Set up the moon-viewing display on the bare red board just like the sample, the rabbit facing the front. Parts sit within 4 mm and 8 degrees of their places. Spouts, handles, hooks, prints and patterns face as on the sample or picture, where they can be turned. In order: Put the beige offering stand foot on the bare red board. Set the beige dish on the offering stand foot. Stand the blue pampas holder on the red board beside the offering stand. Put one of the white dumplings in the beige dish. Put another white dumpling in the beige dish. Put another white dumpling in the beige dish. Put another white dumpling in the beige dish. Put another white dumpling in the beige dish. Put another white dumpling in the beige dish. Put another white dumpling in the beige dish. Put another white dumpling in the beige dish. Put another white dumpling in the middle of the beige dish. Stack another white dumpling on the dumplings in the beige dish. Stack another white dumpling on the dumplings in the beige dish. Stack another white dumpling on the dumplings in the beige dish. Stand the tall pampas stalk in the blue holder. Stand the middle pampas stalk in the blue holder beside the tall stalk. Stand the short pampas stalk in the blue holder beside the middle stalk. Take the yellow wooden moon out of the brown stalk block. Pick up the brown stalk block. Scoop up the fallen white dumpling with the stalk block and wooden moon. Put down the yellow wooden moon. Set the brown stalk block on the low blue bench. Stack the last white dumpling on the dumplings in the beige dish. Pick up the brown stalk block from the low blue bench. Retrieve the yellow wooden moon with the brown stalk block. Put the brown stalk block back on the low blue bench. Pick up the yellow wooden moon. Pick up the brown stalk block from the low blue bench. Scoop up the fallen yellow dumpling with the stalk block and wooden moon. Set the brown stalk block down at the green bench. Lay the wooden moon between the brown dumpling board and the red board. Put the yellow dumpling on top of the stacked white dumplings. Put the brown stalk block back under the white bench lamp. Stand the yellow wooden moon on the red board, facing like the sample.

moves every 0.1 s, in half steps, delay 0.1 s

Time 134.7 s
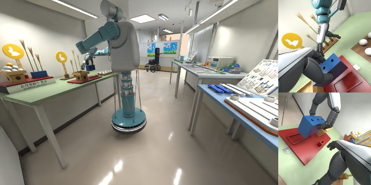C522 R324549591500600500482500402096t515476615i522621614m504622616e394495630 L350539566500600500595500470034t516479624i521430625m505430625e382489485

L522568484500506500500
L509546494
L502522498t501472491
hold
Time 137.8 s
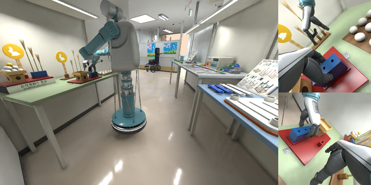C522 R324549591500600500482500402067t515489623i515598626m507543575e394494630 L355558564499600500594501467034t516479624i522430625m505430625e387500482

Ri500495499 Lt500501500i500498500m500498500
Ri500494499 Lt500501500i500498500m500498500
Rt500504498i500491499 Lt500502500i500497500m500497500
Rt500509500i500490500 Lt500508500i500491500m500491500
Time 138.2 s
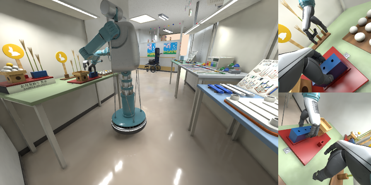C522 R324549591500600500482500402048t516503625i515589626m507543575e394494630 L355558564499600500594501466039t515482624i521428625m505427625e387500482

Rt500512500i500496500 Li500491500
Rt500501500 Lt500505500m500494500
Rt500507500i500491499m500500498
Rt500501500i500497500m500500499
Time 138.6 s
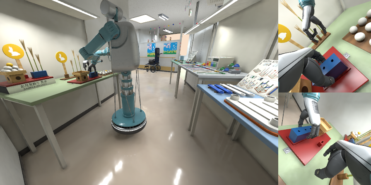C522 R324549591500600500482500402035t515512624i515580626m507543575e394494630 L355558564499600500594501466055t515489624i521419626m504419625e387500482

Rt500504500
Rt500505500i500496500
Rt500502500i500501500
R508502502 L500490500
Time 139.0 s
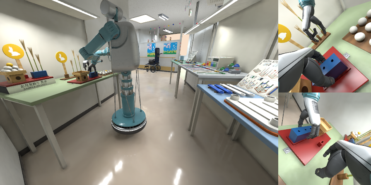C522 R324549591500600500482500402029t515516625i515576626m507543574e394494630 L355558564499600500594501466056t515489624i521418625m504418625e387500482

R519502506 L500476500
R538506512500502500500 L499458496
R562508518500504500500 L496442489
R583512523500504500500 L491440465e477470463
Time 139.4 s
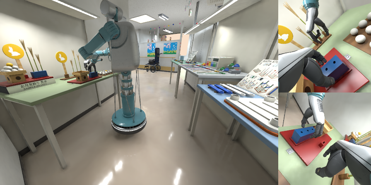C522 R328549592500600500482500402029t515517625i515577625m507543574e397496633 L354553563499600501594501467056t515489624i521418625m504418625e386498481

R593514525500504500500 L480448435e478470434
R595514523500504500500 L473458411e485474413
R595512523498504500500 L471458402e492474407
R597514524498504498500 L471458402e499470406
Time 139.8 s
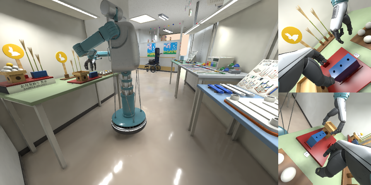C522 R347552597499600501479501402029t515517625i515577625m507543574e414497648 L351542551499600501594501467056t515489624i521418625m504418625e382492469

R597514526500504498500 L471456402
R589516524500504500500 L471458400
R576518519 L471458400
R553522513498502498500 L471460400
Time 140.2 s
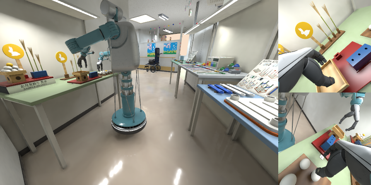C522 R367555602500600501475501403029t515517625i515577625m507543574e431490659 L345533530499600501594501466056t515489624i521418625m504418625e383486449

R527526507 L469464400e527462418
R509520504 L468468398
R502510502500500500500 L468472396500502498500
L469480398
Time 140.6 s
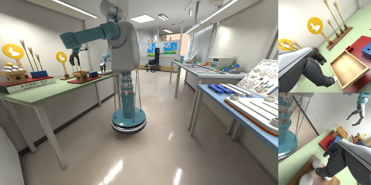C522 R374559604500600500475500403029t515517625i515577625m507543574e436487661 L339525508499600501594501466056t515489624i521418625m504418625e389479431

L471488402
L477492420
L485496444
L491500472
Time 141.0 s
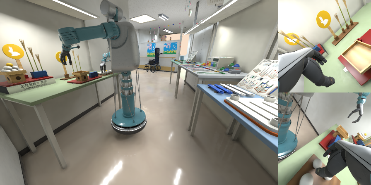C522 R374560604500600500474500403029t515517625i515577625m507543574e436487661 L333521488500600501594500465056t515489624i521418625m504418625e398475419

L496502489
hold
hold
R500502498
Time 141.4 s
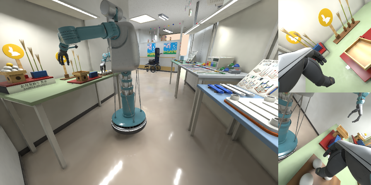C522 R374560604500600500475500403029t515517625i515577625m507543574e436487661 L332521484500600501594500465056t515489624i521418625m504418625e400475418

R500514498
R500524498
R500530500
R500528500
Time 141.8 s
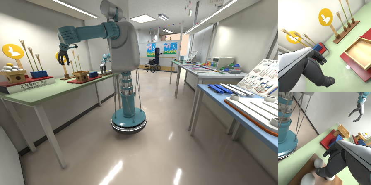C522 R374563604500600500474500403029t515517625i515577625m507543574e435489660 L332521484500600501594500466056t515489624i521418625m504418625e399475418

R500518500
hold
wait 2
Rt500505500i500494500
Rt500511500i500489500
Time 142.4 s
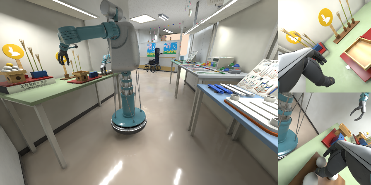C522 R374566604500600500475500403029t515517625i515577625m507543574e435491659 L332521485500600501594500466056t515489624i521418625m504418625e399475418

Rt500512500i500488500
Rt500503499i500497499
Rt500505498i501495498m500500498
Rt500510497i501491497m500500497
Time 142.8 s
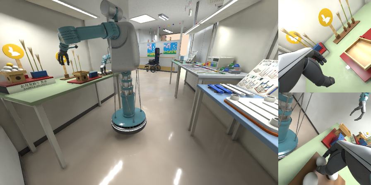C522 R374566604500600500475500403019t515523625i515570626m507543574e435491659 L332521485500600501594500466056t515489624i521418625m504418625e399475418

R500492500m500500497
R500478500t501510498i501491498m500500497
R494460491500502502500m500500497
R486446477498508502500m500500497e492476509
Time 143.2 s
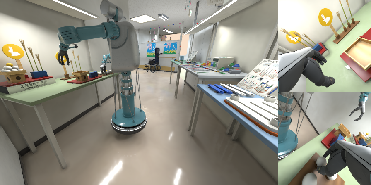C522 R374564604500600500475500403018t515523624i515570625m507543570e435490660 L332521485500600501594500466056t515489624i521418625m504418625e399475418

R475442454495516503500m500500497
R463446429491522506500
R455452411488526510500m500500497
R451452409488528510500
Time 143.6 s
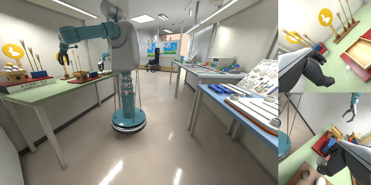C522 R369553595497600497465496406018t515524624i515570625m507543567e433489660 L332521485500600501594500466056t515489624i521418625m504418625e399474418

R451452407488528510500
R453456407488530510500m500501498
R451460407488530510500
R450466404488530510500
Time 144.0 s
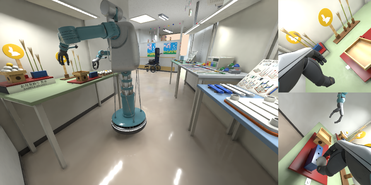C522 R359543575489599490447485416018t515524624i515570625m507544564e425499652 L332521485500600501594500466056t515489624i521418625m504418625e399474418

R448472402490530510500
R448480402490528510500
R449486400488528510500
R449494400488530510500
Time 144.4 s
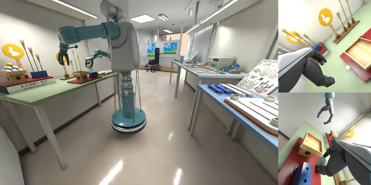C522 R348537554480597485432475431019t515524624i515570625m507544563e416512634 L332521485500600501594500466056t515489624i521418625m504418625e399474418

R449498400490530510500
R449502400490528510500
R452506405490526508500
R458512416492524509500
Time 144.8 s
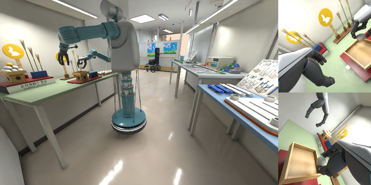C522 R336535532470594482421465449019t515524624i515570625m507544563e411522609 L332521485500600501594500466056t515489624i521418625m504418625e399474418

R469520441495518507500
R484530468
R494530491500502502500
hold
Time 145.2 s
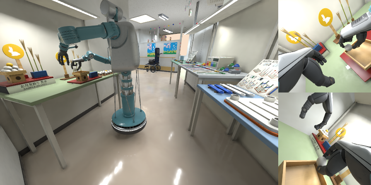C522 R329539519464592482417460461019t515524624i515570625m507544563e411524592 L332521484500600501594500466056t515489624i521418625m504418625e399474418

R502506500
R502502500
hold
R500506500
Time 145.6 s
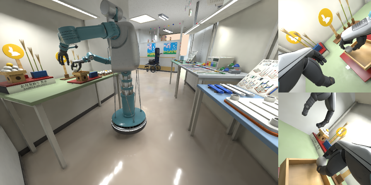C522 R329541519463591482417459461019t515524624i515570625m507544563e412524592 L332521485500600501594500466056t515489624i521418625m504418625e399474418

R500518500
R502526500
R502526500
R500518500
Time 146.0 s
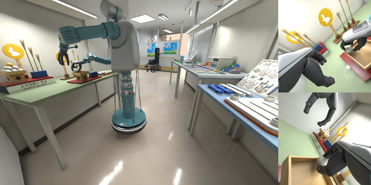C522 R329544519464591482417460461019t515524624i515570625m507544563e413525592 L332521484500600501594500466056t515489624i521418625m504418625e399474418

hold
R500502500
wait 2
Rt501505499i501495499
Rt500499500i500499500
Ri500501500
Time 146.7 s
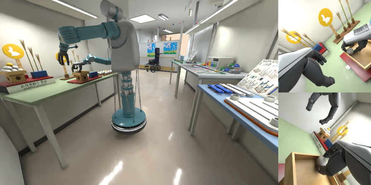C522 R329546519463591482417459461019t515523624i515570625m507544563e413525592 L332521485500600501594500466056t515489624i521418625m504418625e399474418

Rt500498500i500502500
hold
hold
R502492500
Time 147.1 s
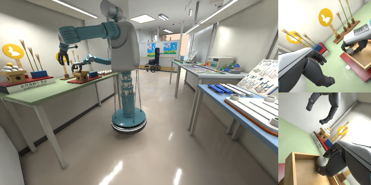C522 R329546519463591482417459461022t515522624i515572625m507544563e413525592 L332521485500600501594500466056t515489624i521418625m504418625e399474418

R504478503
R506464511t500499500m500499503
R510456522502498498500i500501500m500500506
R515458546503496495500m500500506e481486553
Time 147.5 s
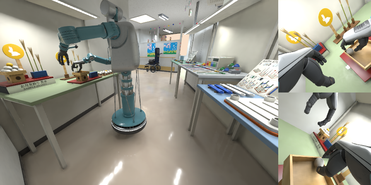C522 R330542520464591483417460461022t515521624i515572625m507544564e413525593 L332521484500600501594500466056t515489624i521418625m504418625e399474418

R524464574506494491500m499500506e483482584
R532478596506492489500i500501500m499500505
R534490605509490487500m500500504
R534504607509490487500
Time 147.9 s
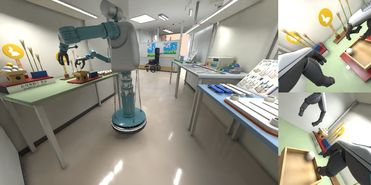C522 R335535534469594485417465456023t515521624i515573625m506544572e411522608 L332522485500600501594500466056t515489624i521418625m504418625e399475418

R534516607509490487500
R534526605507490487500t500499500m500500501
R534530603507490487500
R535534601509490487500
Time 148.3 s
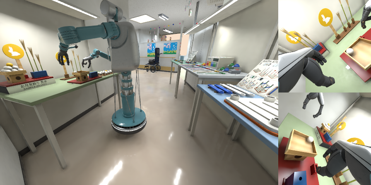C522 R343537557478597488418475448023t515520624i515574625m506544574e417517629 L332521485500600501594500466056t515489624i521418625m504418625e399475418

R533536600509490487500
R533536600507490487500
R532536602507490487500
R533536600509490487500
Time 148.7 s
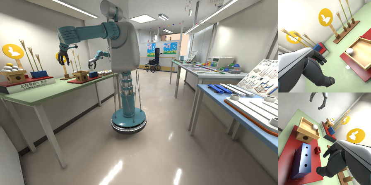C522 R350545578487599492420485441024t515520624i515574625m506544574e427507647 L332521485500600501594500466056t515489624i521418625m504418625e399475418

R531536600509490487500
R530536596508492489500
R529536589506492489500
R523536568506494491500
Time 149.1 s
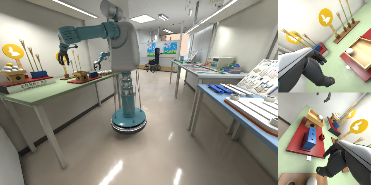C522 R357553599496600498424495435024t515520624i515574625m506544574e434493658 L332521485500600501594500466056t515489624i521418625m504418625e399475418

R513534537
R505528513
hold
hold
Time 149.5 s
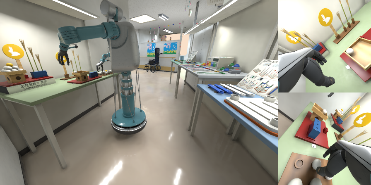C522 R361559609500600500426500433024t515520624i515574625m506544574e437490660 L332521484500600501594500466056t515489624i521418625m504418625e399475418

hold
R500512498t500496500i500504500
R500524498
R502530500
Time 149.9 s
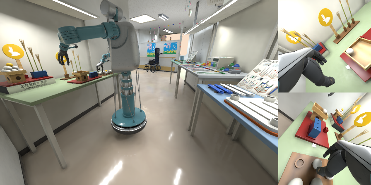C522 R361561609500600500426500433025t515519624i515575625m506544574e437490660 L332521484500600501594500466056t515489624i521418625m504418625e399475418

R500528500
R500518500
hold
hold
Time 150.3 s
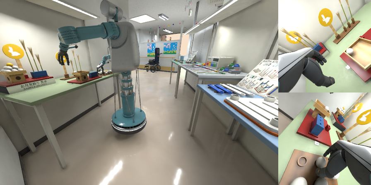C522 R361566609500600500426500433030t515516624i515578625m506544574e437493658 L332521485500600501594500466056t515489624i521418625m504418625e399475418

hold
Rt500506500i500495500
Rt500512500i500489500
Rt500512500i500489500
Rt500501500i500499500
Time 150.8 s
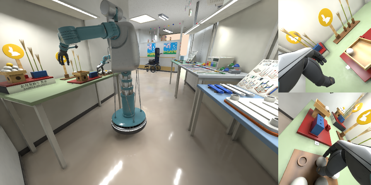C522 R361566609500600500426500433020t515523624i515571625m506544574e437493658 L332521485500600501594500466056t515489624i521418625m504418625e399475418

Rt501502499i501498499m500500499
Rt501507498i501493498m500500497
R500492500t501508498i501492498
R500478500t501509498i501491498m500500497
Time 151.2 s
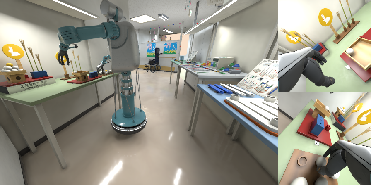C522 R361566609500600500426500433019t515524624i516570625m506544572e437493658 L332521485500600501594500466056t515489624i521418625m504418625e399475418

R495462493500498498500m500500497
R490450478503494496500t500509499m500500497
R483448454507490495500m500500497
R474454425509486494500m500500497
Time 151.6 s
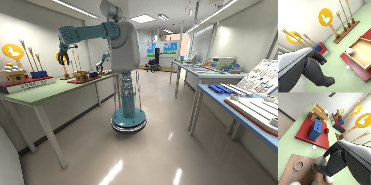C522 R360558606502600502428502431018t515524624i516570625m506544569e435491659 L332521485500600501594500466056t515489624i521418625m504418625e399475418

R466460407512484492500
R463462401514482491500t501509498m500500497
R463462401514482491500
R465462401514482493500
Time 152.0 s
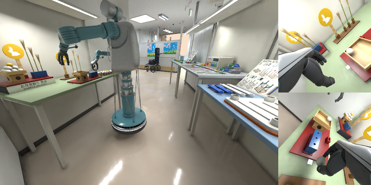C522 R353549587507599511437513424018t515524624i516570625m506544565e421500649 L332521485500600501594500466056t515489624i521418625m504418625e399475418

R465462401512482492500m500501498
R465464399512482490500
R463466399514482491500
R463468399514482493500
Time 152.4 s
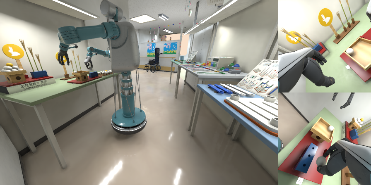C522 R345541566511597522449525418018t515524624i516570625m506545563e400502631 L332521485500600501594500466056t515489624i521418625m504418625e399475418

R464474397514482493500
R464482397514480493500
R466492403512482492500
R472504417509486494500
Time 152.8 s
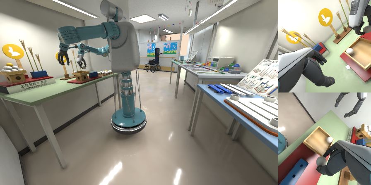C522 R338536545513593534462536415018t515524624i516570625m506545563e385496607 L332521485500600501594500466056t515489624i521418625m504418625e399475418

R479516441507490495500
R488526469
R496526491
R500514500
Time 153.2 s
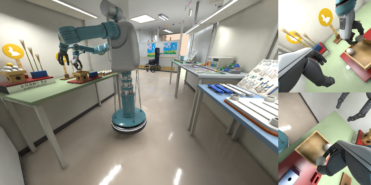C522 R334540535514591539469541415018t515524624i516570625m506545563e380491589 L332521484500600501594500466056t515489624i521418625m504418625e399475418

hold
hold
R500512500
R500522502
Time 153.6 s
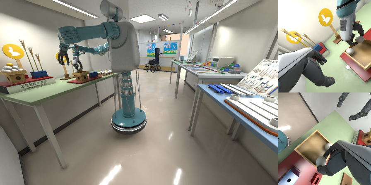C522 R334541535514591538468541414018t515524624i516570625m506545563e381492589 L332521485500600501594500466056t515489624i521418625m504418625e399475418

R502524500
R500520500
R500512500
hold
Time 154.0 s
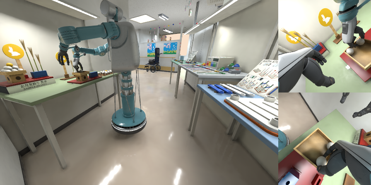C522 R334546535514591538468541414018t515524624i516570625m506545563e382494589 L332521485500600501594500466056t515489624i521418625m504418625e399475418

hold
Rt501507499i500494499
Rt500502500i500498500
Rt500499500i500501500
Rt500499500
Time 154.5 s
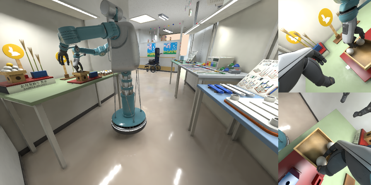C522 R334546535514591538468541414019t515524624i515571625m506545563e382494589 L332521485500600501594500466056t515489624i521418625m504418625e399475418

Rt500498500i500502500
hold
R500498500
R498488498t500498500m500499503
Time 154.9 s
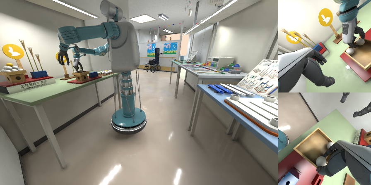C522 R334546535514591538468541414022t515522624i515573625m506545563e382494589 L332521485500600501594500466056t515489624i521418625m504418625e399475418

R498474498m500499507
R501460506m500498507
R503454525498498502500m500500506
R509460557491498502500i500501500m500500505e502498572
